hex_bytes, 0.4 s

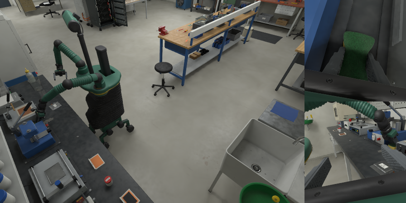R -1080 1135 1633, 38 9 -92, -91 -13 -39, 110. L -1169 1306 1097, -42 82 -40, -69 0 72, 44. Base. Camera 1328, -1 68 73, 100 1 0

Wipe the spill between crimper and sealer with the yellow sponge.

8008008008008008000005FF8026938008008009DC800800800
